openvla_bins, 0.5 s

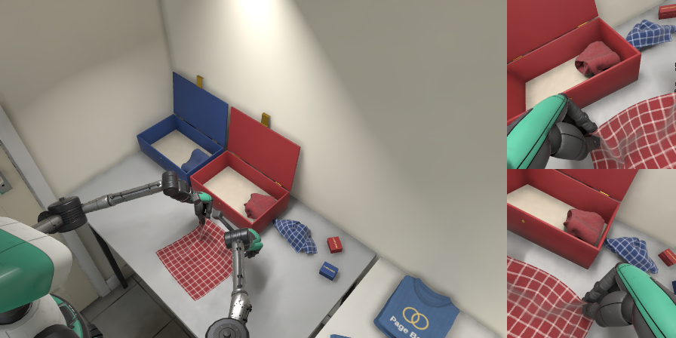R -46 268 1318, -32 63 71, 67 -38 64, 0, tips 14 41 125, 22 49 125, 4 48 126, -13 47 122, -27 49 109. L -171 182 1398, 6 88 47, -68 38 -63, 0, tips 14 -40 124, 21 -50 125, 4 -48 126, -12 -47 122, -28 -49 110. Base. Camera 1205, -1 -69 -73

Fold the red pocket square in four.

119 126 115 137 135 121 0 128 128 128 128 128 128 128 128 128 128 128 128 128 128 128 121 124 118 138 135 122 0 128 128 128 128 128 128 128 128 128 128 128 128 128 128 128 128 128 128
